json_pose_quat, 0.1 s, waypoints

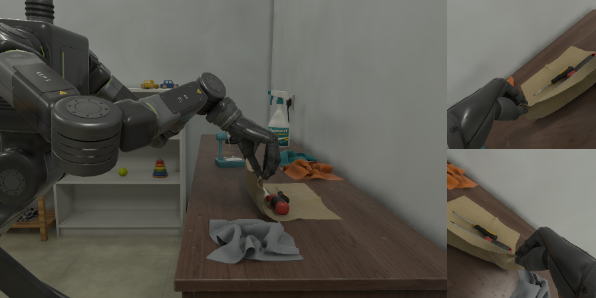R 558 -169 905, 16 0 -99, 99 -1 16, 0, tips 14 38 126, 20 51 126, 3 51 126, -13 47 121, -28 49 109. L 551 71 899, 16 -1 -99, -99 3 -16, 0, tips 15 -41 125, 21 -54 126, 3 -48 126, -13 -47 122, -27 -49 110. Base. Camera 429 -964 1108, 5 98 -18, 100 -4 1
{"right": {"position": [0.558, -0.169, 0.905], "rotation": [0.056, 0.708, 0.702, 0.057], "gripper": 0.000, "thumb": [0.014, 0.038, 0.126], "index": [0.020, 0.051, 0.126], "middle": [0.003, 0.051, 0.126], "ring": [-0.013, 0.047, 0.121], "little": [-0.028, 0.049, 0.109]}, "left": {"position": [0.551, 0.071, 0.899], "rotation": [0.053, -0.695, 0.714, -0.057], "gripper": 0.000, "thumb": [0.015, -0.041, 0.125], "index": [0.021, -0.054, 0.126], "middle": [0.003, -0.048, 0.126], "ring": [-0.013, -0.047, 0.122], "little": [-0.027, -0.049, 0.110]}, "base": [0.000, 0.000, 0.000]}

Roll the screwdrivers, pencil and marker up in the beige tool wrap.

{"right": {"position": [0.527, -0.167, 0.896], "rotation": [0.075, 0.707, 0.700, 0.074], "thumb": [0.017, 0.063, 0.116], "index": [0.020, 0.039, 0.121], "middle": [0.005, 0.046, 0.123], "ring": [-0.013, 0.048, 0.121]}, "left": {"position": [0.523, 0.071, 0.889], "rotation": [0.060, -0.699, 0.709, -0.064], "thumb": [0.017, -0.064, 0.116], "index": [0.020, -0.040, 0.120], "middle": [0.004, -0.041, 0.122], "ring": [-0.013, -0.048, 0.122]}}
